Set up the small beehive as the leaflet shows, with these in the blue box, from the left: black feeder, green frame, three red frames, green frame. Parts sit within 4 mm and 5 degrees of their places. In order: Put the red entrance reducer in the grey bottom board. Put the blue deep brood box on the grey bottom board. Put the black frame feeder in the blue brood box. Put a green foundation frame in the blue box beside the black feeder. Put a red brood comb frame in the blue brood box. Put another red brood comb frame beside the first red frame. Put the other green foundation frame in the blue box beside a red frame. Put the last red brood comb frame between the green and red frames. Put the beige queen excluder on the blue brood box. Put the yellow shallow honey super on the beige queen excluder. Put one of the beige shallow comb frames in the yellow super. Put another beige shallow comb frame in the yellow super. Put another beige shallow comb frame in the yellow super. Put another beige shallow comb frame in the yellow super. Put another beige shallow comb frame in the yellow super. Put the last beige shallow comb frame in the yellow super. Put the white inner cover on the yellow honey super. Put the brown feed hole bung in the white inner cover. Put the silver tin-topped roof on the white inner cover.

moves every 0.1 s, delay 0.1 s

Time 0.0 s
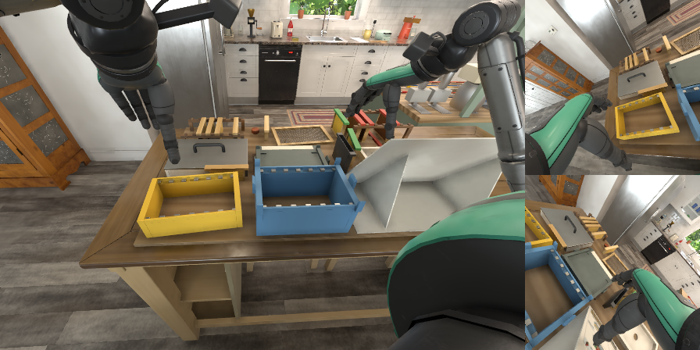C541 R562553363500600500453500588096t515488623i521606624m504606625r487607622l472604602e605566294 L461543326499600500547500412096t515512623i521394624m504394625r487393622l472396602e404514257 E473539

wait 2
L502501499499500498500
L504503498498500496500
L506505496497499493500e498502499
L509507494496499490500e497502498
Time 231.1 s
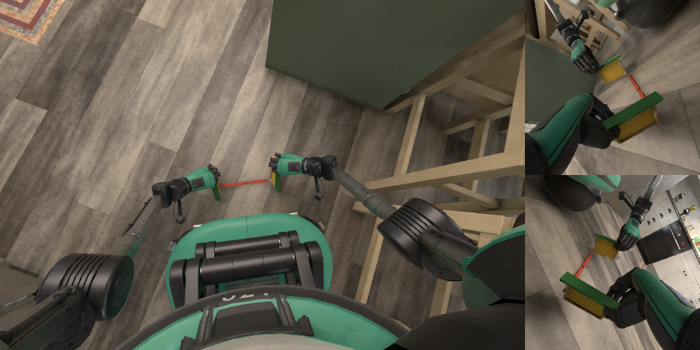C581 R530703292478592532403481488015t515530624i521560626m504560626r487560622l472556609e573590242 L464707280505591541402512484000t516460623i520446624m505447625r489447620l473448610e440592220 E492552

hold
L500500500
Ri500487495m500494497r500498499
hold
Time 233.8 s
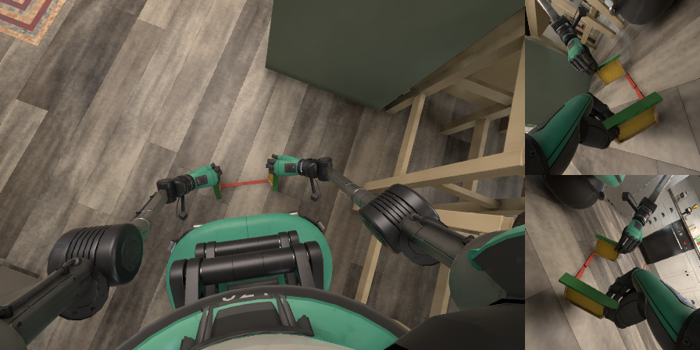C581 R527706292479592532402482488015t515530624i522560625m504560625r487560622l472556609e566590247 L464711282502592539401508485000t515460623i520446624m504447625r488448620l473448610e443591229 E492552

L500498500500500499500
hold
hold
L500500500
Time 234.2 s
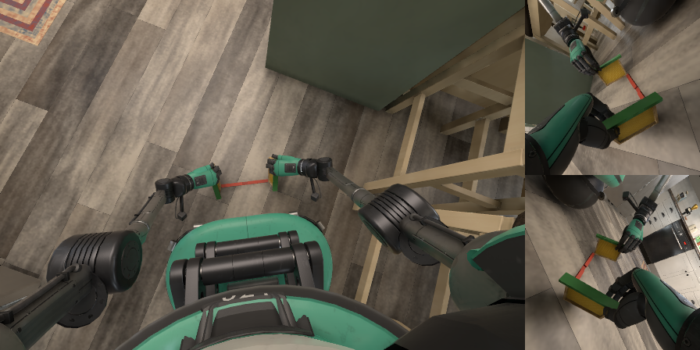C581 R527706292479592532402482488015t515530624i522560625m504560625r487560622l472556609e566590247 L464710282503592539402510486000t515460623i520446624m504447625r488448620l473448610e443591229 E492552

hold
hold
L500500499
L500500498
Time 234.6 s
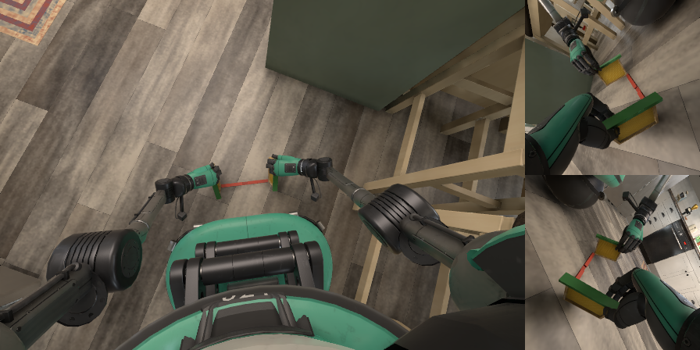C581 R527706292479592532402482488015t515530624i522560625m504560625r487560622l472556609e566590247 L464710282503592539402510486000t515460623i520446624m504447625r488448620l473448610e443591230 E492552

L501500498
Rt502522493i498488496m501495498
R498499500 L501500500
R496499499 L502500501
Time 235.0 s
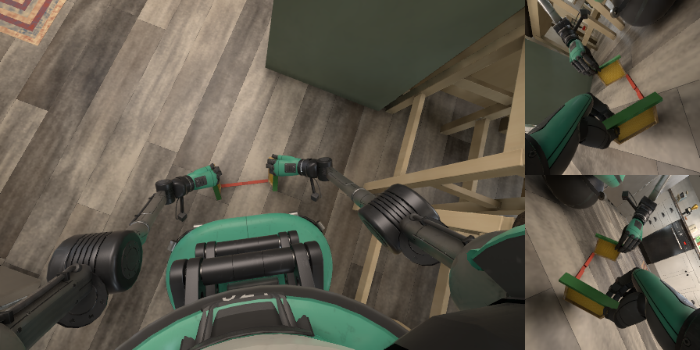C581 R527706292479592532402482488015t515530624i521560625m504560625r487560622l472556609e566590247 L465710282503592539402510486000t515460623i520446624m504447625r488448620l473448610e443591229 E492552

R495500499 L504499501
R495500499 L504499500
hold
hold
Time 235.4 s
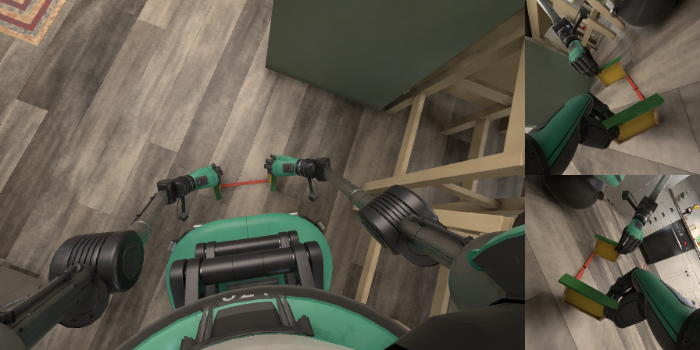C581 R525706292479592532402482488015t514531624i521560626m504561625r487561622l472556609e566590247 L466710282503592539401509486000t514460623i520446624m504447625r487447621l473448610e444591229 E492552

hold
R499498500500500501500 L500499500500500499500
R499497500 L500498501
R499496501 L499496501501500498500
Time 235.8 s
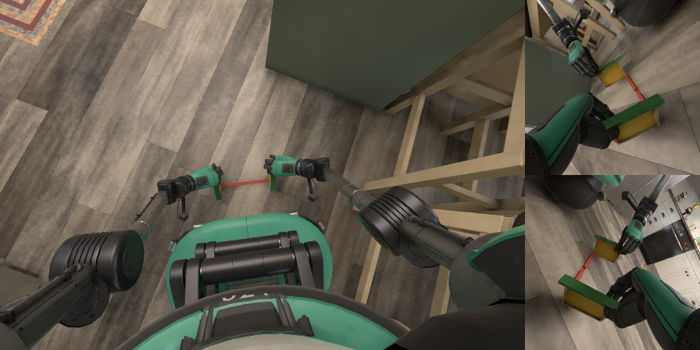C581 R525705292478592532402481488015t514531624i521560626m504561625r487561622l472556609e567590246 L466710282504592539402510486000t514460623i520447624m504447625r487447621l473448610e444591229 E492552

R499494501 L499494500
R499492501 L499492501500499499500
R500491501 L499491501500499499500
R499490501e516498493 L499491501500500499500
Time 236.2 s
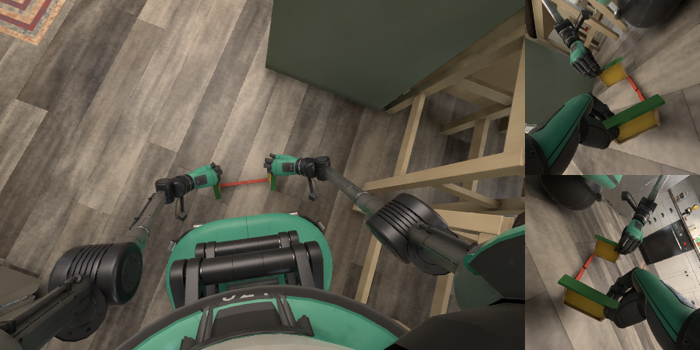C581 R524702292479592532402482488015t514531624i521560626m504561625r487561622l472556609e571590242 L466707283505592540402512485000t514460623i520447624m503447625r487447621l473448610e443592222 E492552

R499490501 L500491501
R499491501 L500491501
R500493500 L500492501
R500495500 L500495500
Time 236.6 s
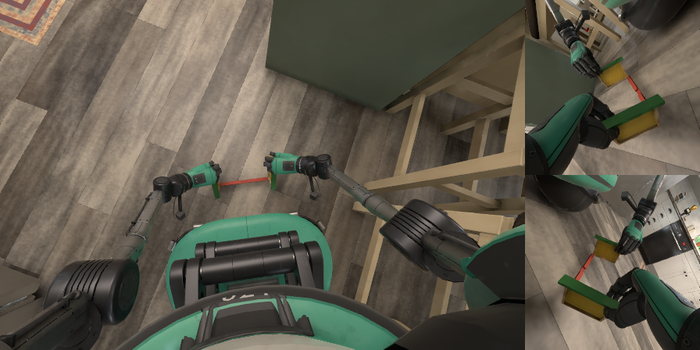C581 R524699293479592532402482488015t514531624i521560626m504561625r487561622l472556609e577589240 L466704283505592539402512486000t514460623i520447624m503447625r487447621l473448610e442593217 E492552

R500497501 L500497501
hold
R500499500
hold
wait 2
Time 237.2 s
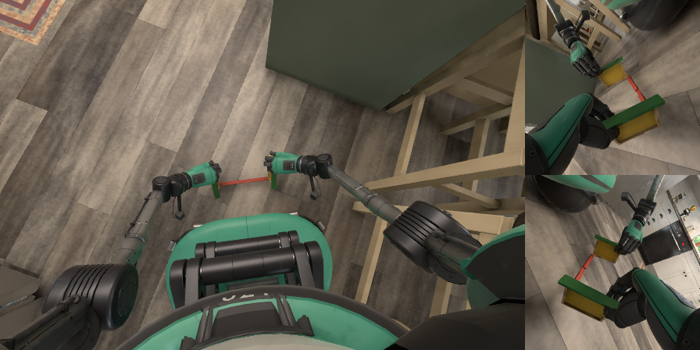C581 R524698293479592532402482488015t514531624i521560626m504561625r487561622l472556609e578589240 L466703283505592539402512486000t514460623i520447624m503447625r487447621l473448610e442593216 E492552

hold
Lt502480491r501501500
hold
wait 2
Rt503522492m500494497r501497499
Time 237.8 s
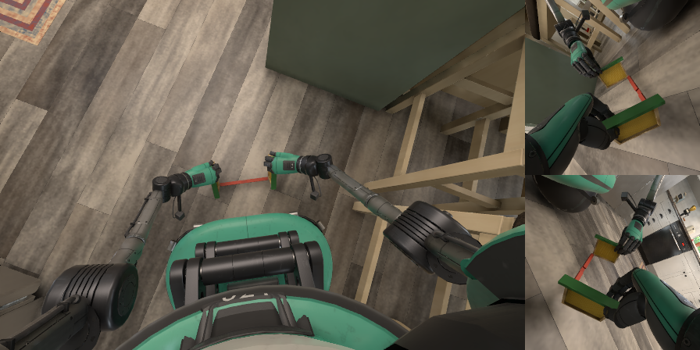C581 R524698293479592532402482488015t514531624i521560626m504561625r487561622l472556609e578589240 L466703283506592539402512486000t514461623i520447624m504447625r488447621l473448610e442593216 E492552

hold
hold
hold
hold
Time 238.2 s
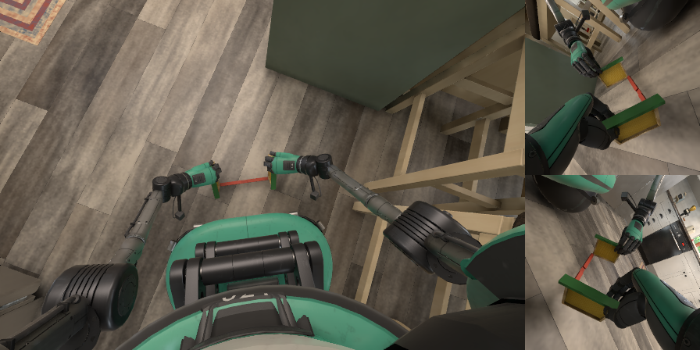C581 R524698293479592532402482488015t515531624i521560626m504561625r488561622l472556609e578589240 L466703283506592539402512486000t514461623i520447624m504447625r488447621l473448610e442593216 E492552

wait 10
Rt504521493i500486495
hold
hold
hold
hold
hold
Lt502480492r500502499
hold
hold
hold
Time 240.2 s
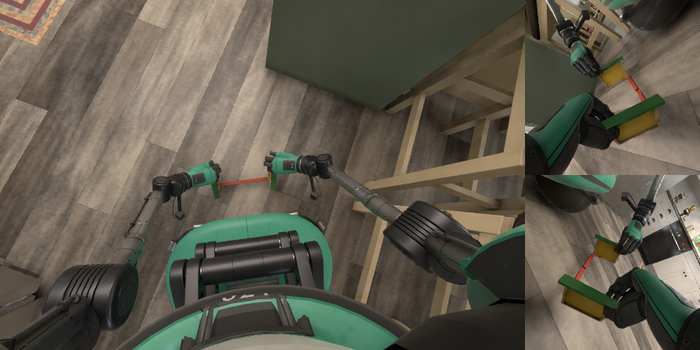C581 R524698293479592532402482488015t515531624i522560626m504561625r488561622l472556609e578589240 L466703283506592539402512486000t514461623i520447624m504447625r487447620l473448610e442593216 E492552

hold
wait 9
R500495501 L500495500
R499490501 L499490501
R499485501 L499485502e491499485
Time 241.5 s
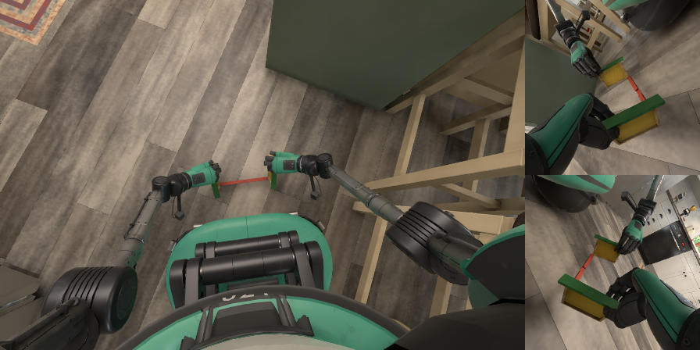C581 R524696293479592532402482488015t515531624i522560626m504561625r488561622l472556609e580588239 L465701283505592539402512485000t514461623i520447624m504447625r487447620l473448610e441593213 E492552

R499481501 L499482502e485497483
R499479502 L499479502e482496483
R499478501 L500478502e484496484
R499478502 L500478502
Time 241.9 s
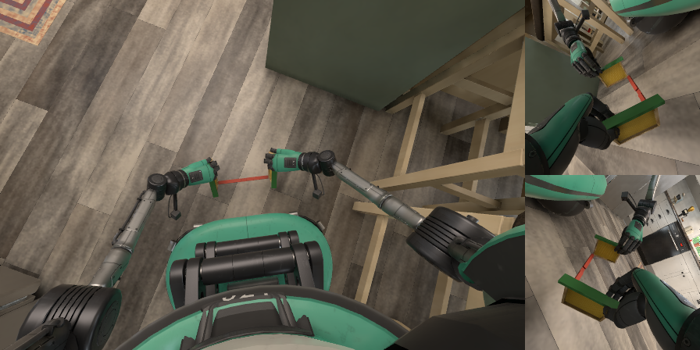C581 R524688294479592532402482487015t515531624i522560626m504561625r488561622l472556609e589585237 L465693284505592539402512485000t514461623i520447624m504447625r487447620l473448610e435591206 E492552

R498478502 L500478502
R499478502 L499478502
R499478502 L499478502t503479492i500512495
R499478502500500501500e517488505 L499478502
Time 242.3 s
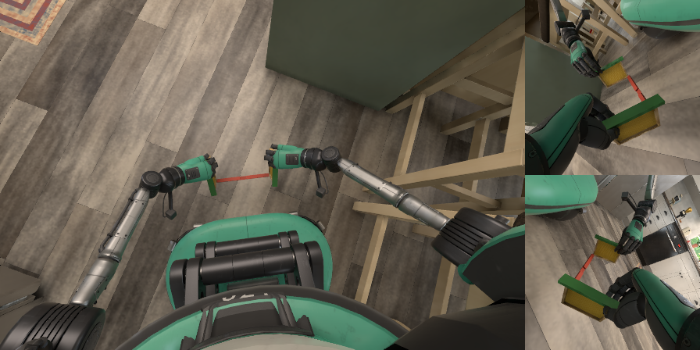C581 R524678295479592532402482487015t515531624i522560626m504561625r488561622l472556609e597581238 L465683285505592539402512485000t514461623i520447624m504447625r487447620l473448610e430589200 E492552

R498477502 L499478502
R498477502 L499478503
R499478502 L500478503
R499478502 L499478502
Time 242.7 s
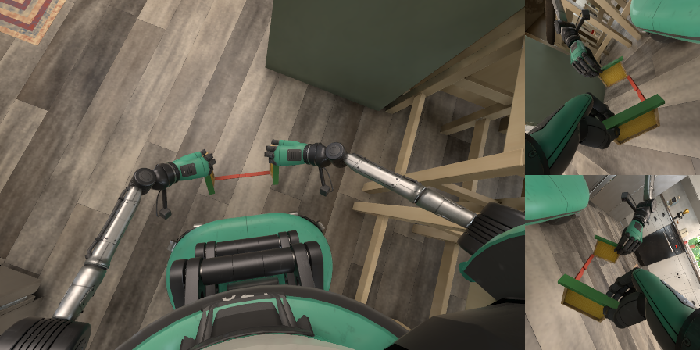C581 R523669295479592532402482487015t515531624i522560626m504561625r488561622l472556609e603575240 L465674286505592539402512485000t515461624i520447624m504447625r487447620l473448610e427587196 E492552

R499478503 L499479501
R499478502 L499479502
R498479502 L499479503
R498480502 L499480502
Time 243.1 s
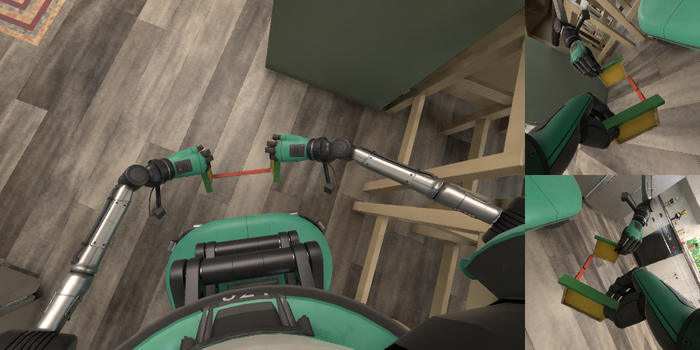C581 R523660296479592532402483487015t515531624i522560626m504561625r488561622l472556609e609570243 L464665287506592539402512485000t515461624i520447624m504447625r487447620l473448610e423585194 E492552

R499482502 L499483502
R499487501 L500487502
R499490500 L500490501
R499492500 L500493500
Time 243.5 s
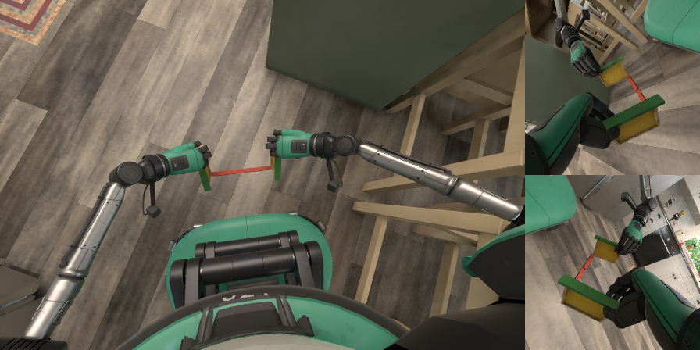C581 R523654297479592532402483487015t515531624i522560626m504561625r488561622l472556609e611567244 L464659287506592539402512485000t515461624i520447624m504447625r487447620l473448610e422584192 E492552

R499494501 L500494500
hold
R500498500
hold
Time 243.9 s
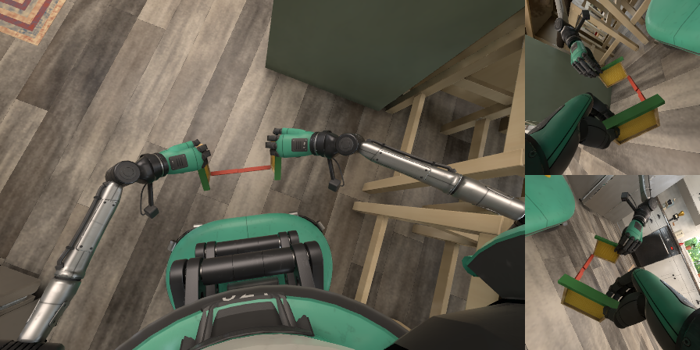C581 R523652297479592532402483487015t515531624i522560626m504561625r488561622l472556609e612566244 L464657287506592539402512485000t515461624i520447624m504447625r487447620l473448610e421584192 E492552

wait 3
R499500499
hold
R499499499
hold
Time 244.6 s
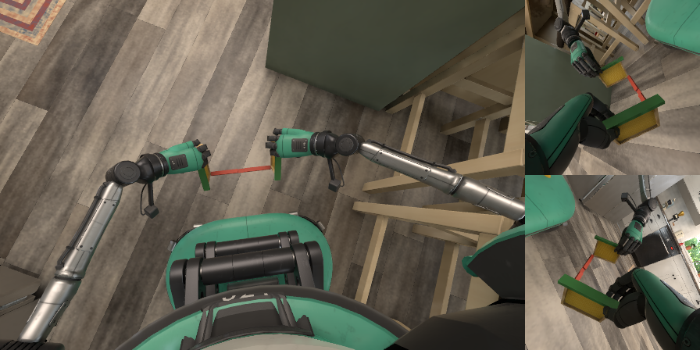C581 R523652297479592532402483487015t515531624i522560626m504561625r488561622l472556609e612566244 L464657287506592539402512485000t515461624i520447624m504447625r487447620l473448610e421584192 E492552

hold
Ri498485494m500494498
L500499500
hold
L500499500
R499498500 L500498500e497498501
Le495497501
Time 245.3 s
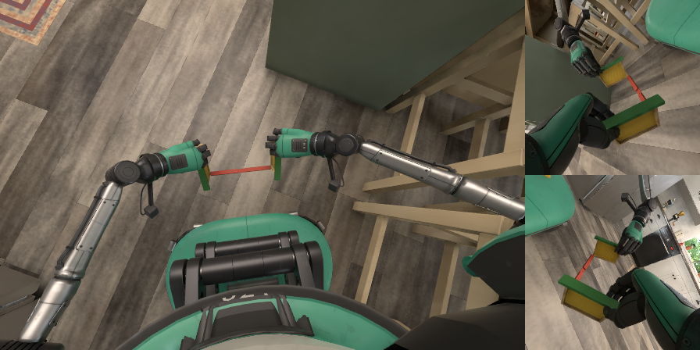C581 R522652297479592532402483487015t515531624i521560626m504561626r488561622l472556609e612566244 L464657287506592539402512485000t515461624i520447624m504447625r487447620l473448610e421584192 E492552

R499497500 L501498500
Re498501496 L500498500e496497501
R500497500 L500497500e496495501
R500497499 L500497500e497495501
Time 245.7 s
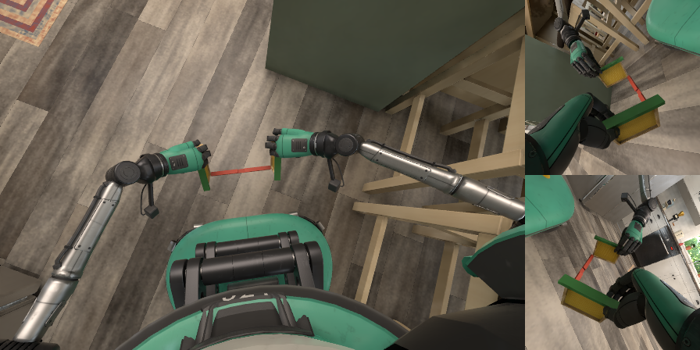C581 R522652297479592532402483487015t515531624i521560626m504561626r488561622l472556609e611567243 L463657288505592539402512485000t515461624i520447624m504447625r487447620l473448610e419583193 E492552

R499497500e498500496 L501497500e497496501
R499497500e498501495 L500497500e497496501
R500496500e498499496 L500496500501500499500e497495501
R500496500e498498497 L500496500e497495501
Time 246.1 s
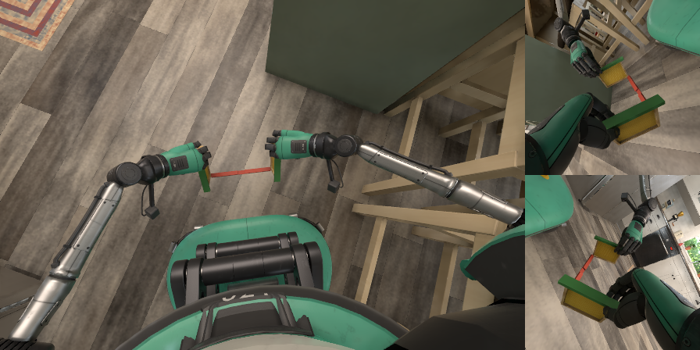C580 R522653298479592532402483487015t515531624i521560626m504561626r488561622l472556609e611568243 L463658289506592539402512485000t515461624i520447624m504447625r487447620l473448610e417583194 E492552

R500496500e498498497 L501496500e498495501
R500496500e498498497 L501496500e498495501
R499495500e498497496 L500495500e498495501
R499495499e498498496 L500495500e498494501
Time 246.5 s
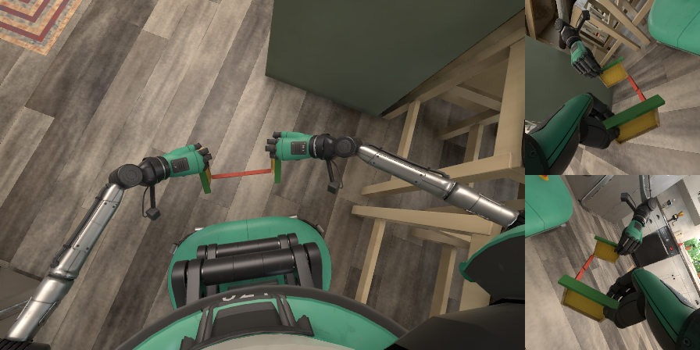C579 R522654300479592532402483487015t515531624i521560626m504561626r488561622l472556609e610569243 L463659290506592540402513485000t515461624i520447624m504447625r487447620l473448610e416584196 E492552

R499495499e498497496 L500495500e498494502
R500495500e498497497 L500495500e498494502
R500495500e498497497 L501495500e499494501
R500495500e498497497 L501495500e499494501
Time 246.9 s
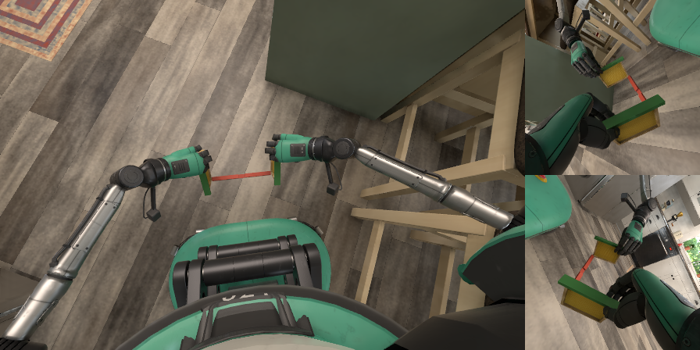C578 R522655301479592532402483486015t515531624i521560626m504561626r488561622l472556609e609571243 L463660291506592540402513485000t515461624i520447624m504447625r487447620l473448610e415584198 E492552

R500495500e497496496 L500495500e499493501
R499494500e497496496 L500495500e499493501
R499494500e498496496 L500494500e499493501
R500495499e498496497 L500494499e499494500
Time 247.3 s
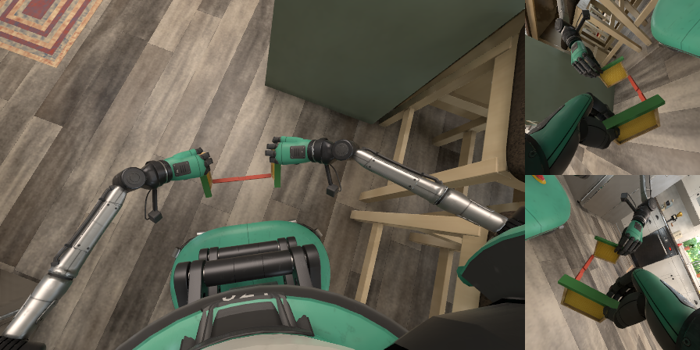C577 R521656303479592532402483487015t515531624i521560626m504561626r488561622l472556609e607573243 L463661293506592540402513485000t515461624i520447624m504447625r487447620l473448610e415585200 E492552

R500494499e498496496 L500494500e499493501
R500494500e497496496 L501494500e499493501
R499494500e497496497 L501494500e499493501
R499494500e497496497 L500495499e500493500
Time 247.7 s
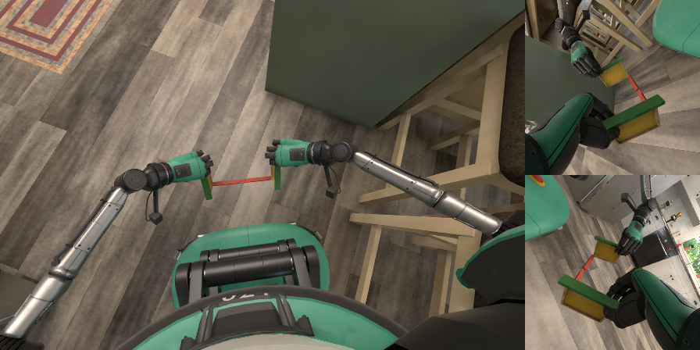C576 R521658304479592532402483486015t515531624i521560626m504561626r488561622l472556609e606574244 L463662294506592540402513485000t515461624i520447624m504447625r487447620l473448610e414585202 E492552

R500494500e498496497 L500494500e500493501
R500494500e498495497 L501493500e500493501
R500494499e497496496 L500494500e500493501
R499494500e497496496 L500494500e500493501
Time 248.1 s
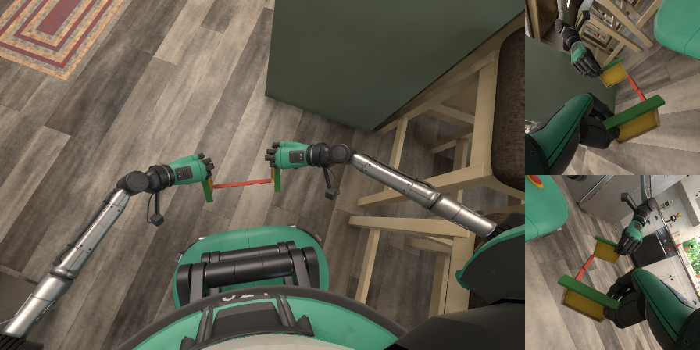C575 R521659306479592532402483486015t515531624i521560626m504561626r488561622l472556609e605576244 L462664296506592540402513485000t515461624i520447624m504447625r487447620l473448610e414586204 E492552

R499494500e497496497 L500494500e500494501
R500494500e498496497 L500494500e500494501
R500494499e498496497 L501494500e500494501
R500494499e497496497 L501494500e500493501
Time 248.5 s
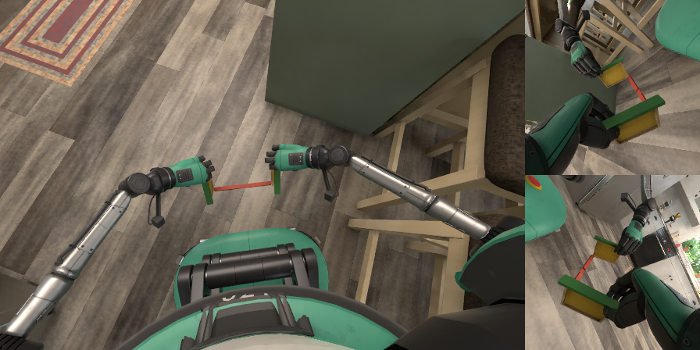C574 R521660307479592532403483486015t515531624i521560626m504561626r488561622l472556609e604578244 L462665297506592540402513485000t515461624i520447624m504447625r487447620l473448610e413586205 E492552

R500495500e497496497 L500495500e500493501
R499495500e497496497 L500495499e500494500
R499495500e498497497 L500495499e500494500
R500494500e498496497 L500495500e500494500
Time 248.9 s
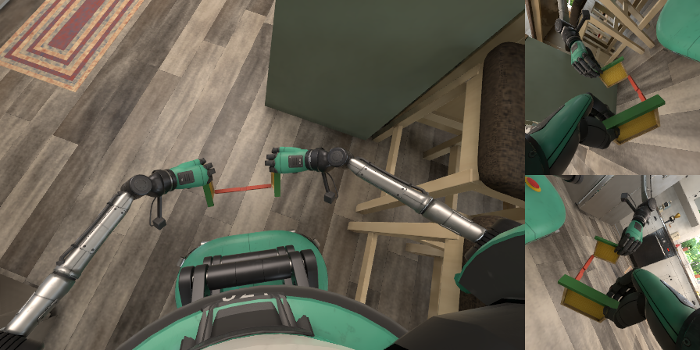C573 R520661309479592532403482486015t515531624i521560626m504561626r488562622l472556609e602579245 L462666299505592540402513485000t515461624i520447624m504447625r487447620l473448610e413587207 E492552

R500495500e498496497 L500495500e500495501
R500495500e498497497 L501495500e501495500
R499495499e498497497 L501495500e501495500
R499495500e498497497 L501495500e500495500
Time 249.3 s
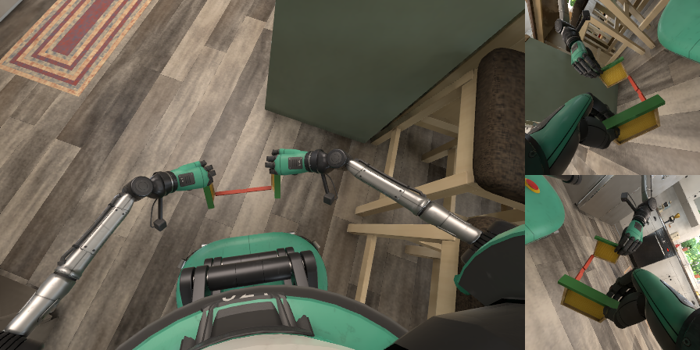C573 R520662310479592532403483486015t515531624i521560626m504561626r488562622l472556609e601580245 L462667300505592540402513485000t515461624i520447624m504447625r487447620l473448610e413588209 E492552

R500496500e498497497 L500496499e500495500
R500496500e498497497 L500496499e500496500
R500496500e498497497 L500496500e500496500
R500497499e498498497 L500497500e500496501
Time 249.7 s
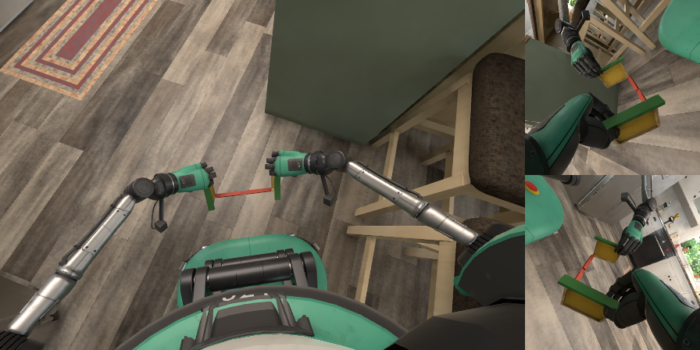C572 R520663311479592532403483486015t515531624i521560626m504561626r488562622l472556609e600582245 L461668301505592540402513485000t515461624i520447624m504447625r487447620l473448610e413588210 E492552

R499497499e498498497 L500497500e500497500
R499496500e498498498 L500496500e500497500
Re498498498 Le500497500
R500497500 L500497500
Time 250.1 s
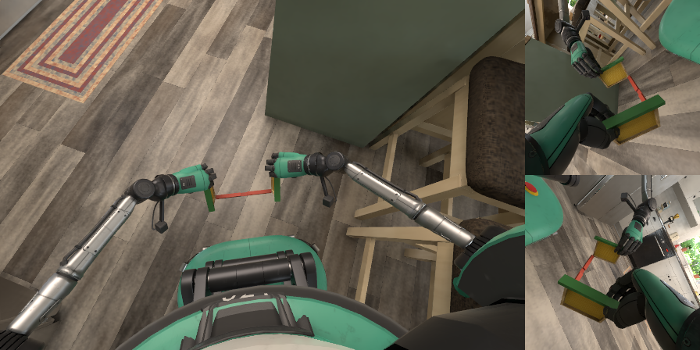C571 R520663312479592532403482486015t515531624i521560626m504561626r488562622l472556609e599583245 L461668302505592540402513484000t515461624i520447624m504447625r487447620l473448610e413588211 E492552

hold
R500498500 L501498500
R500497500e497500497 L501498500
Rt502521493i499486495m500493497e496500496
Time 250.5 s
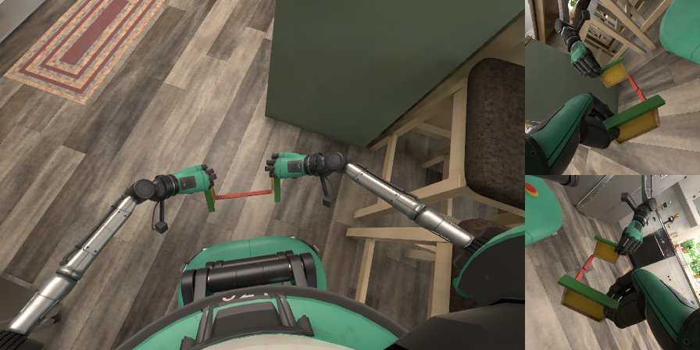C571 R520663312479593532403483486015t515531624i521560626m504561626r488562622l472556609e599583245 L461668302505592540402512484000t515461624i520447624m504447625r487447620l473448610e413588211 E492552

L500498500
hold
hold
hold
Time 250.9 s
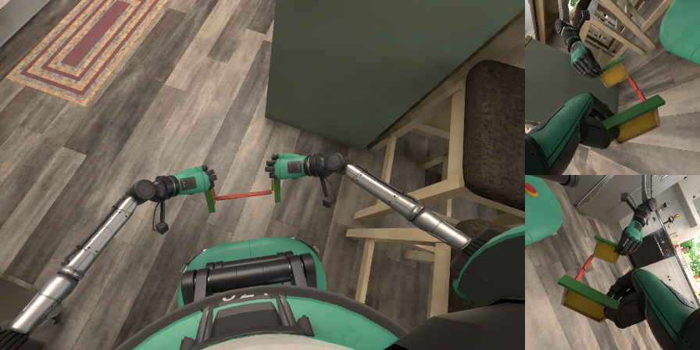C571 R520664313479592532403482486015t514531624i520560626m504561626r488562622l472556609e598584245 L461669302505592540402513484000t515461624i520447624m504447625r487447620l473448610e413589211 E492552

hold
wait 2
R499498500e497501497
L500498500
R500498500 L501497500
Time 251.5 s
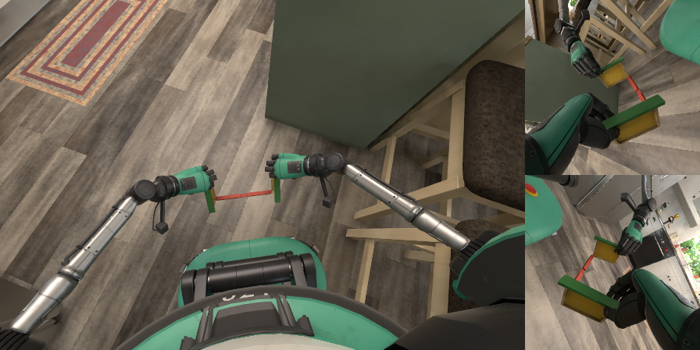C571 R519664313479592532403482486015t514531624i520560626m504561626r488562622l472556609e597584245 L461669303505592540402513484000t515461624i520447624m504447625r487447620l473448610e413589212 E492552

R501498500
R500497500 L500498500
R499497500e497498497 L500497500e499495501
R499497500e495498497 L500496500e500494501
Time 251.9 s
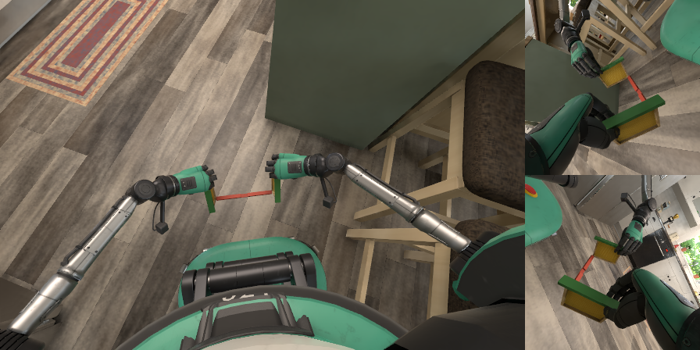C571 R520664313479593532403482486015t514531624i520560626m504561626r488562622l472556609e597584244 L461669303505592540402513484000t515461624i520447624m504447625r487447620l473448610e412589212 E492552

R500496500e497498498 L500496500e501496501
R500498499t504521493e498499498 L500498499e501498500
R500497500e498498499 L500497500e500497500
R500496500e498497499 L500496500e501496500
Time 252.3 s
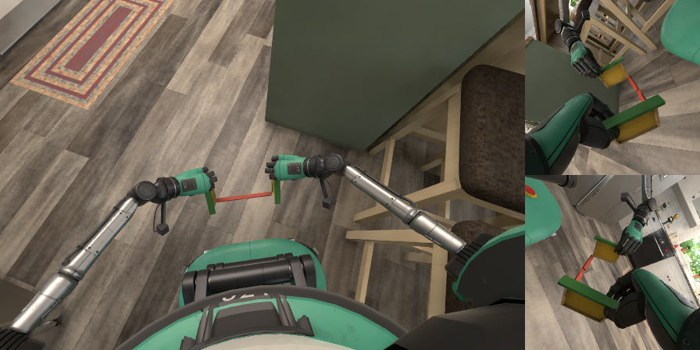C570 R519665314479592532403482486015t514531624i520560626m504561626r488562622l472556609e596586245 L461670304505592540402513484000t515461624i520447624m504447625r487447620l473448610e413589213 E492552

R500495500e498497499 L500496500e501496500
R500496500e498497498 L501496500e501496500
R500496500e498497498 L501496500e501496500
R499496500e498496499 L500495500e501496500
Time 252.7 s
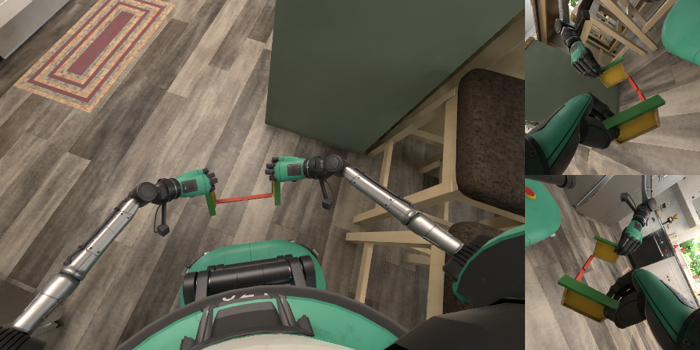C569 R519665315479592532403482486015t515531624i520560626m504561626r488562622l472556609e595586245 L461671305505592540402512484000t515461624i520447624m504447625r487447620l473448610e413590214 E492552

R499495500e498496499 L500495500e501495500
R500495500e498496498 L500495500e501495500
R500495499e498496498 L501495500e501495500
R499495499e498496498 L501495500e501495500
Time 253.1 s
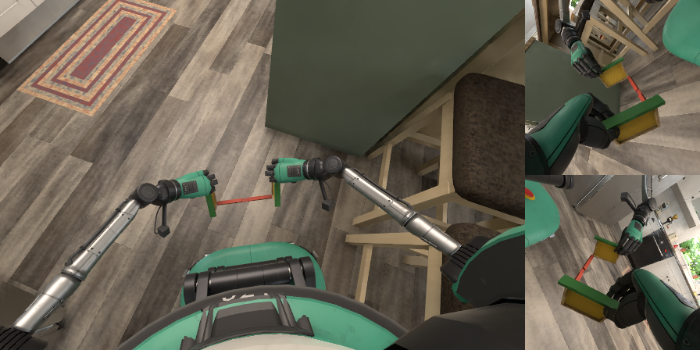C569 R519666316479592532403482486015t515531624i520560626m504561626r488562622l472556609e594587246 L460671306505592540402512484000t515461624i520447624m504447625r487447620l473448610e413590215 E492552

R499495500e498496498 L500495500e501495500
R500495500e498495499 L500495500e502495500
R500494500e498495498 L501494500e502495499
R500494500e498495498 L501494500e502494499
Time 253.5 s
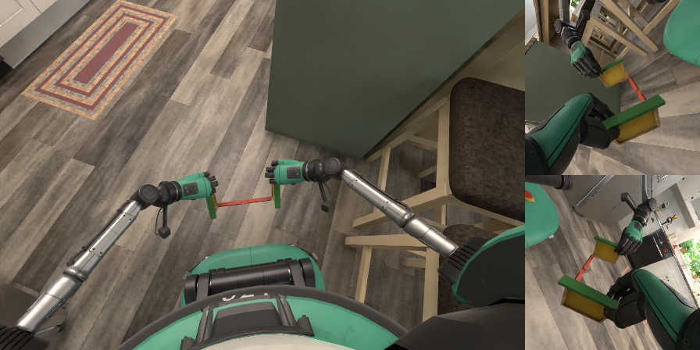C568 R519667318479592532403482486015t515531624i520560626m504561626r488562622l472556609e593588247 L460672308505592540402512484000t515461624i520447624m504447625r487447620l473448610e413591216 E492552

R500495500e498495498 L500495499e501494500
R500494500e498495498 L500494500e501494500
R499494500e498495498 L500494500e501494500
R500494500e498495498 L500494500e502494500
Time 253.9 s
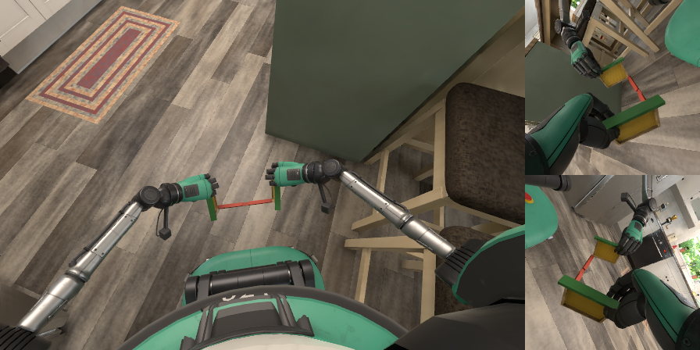C567 R518668319479592532403482486015t515531624i520560626m504561626r488562622l472556609e592589248 L460673309505592540402512484000t515461624i520447624m504447625r487447620l473448610e414591218 E492552

R500494500e498495498 L500494500e502494499
R500494500e498495498 L500494499e502494499
R500494499e498494499 L500494499e502494500
R500494499e498494499 L501494500e502494500
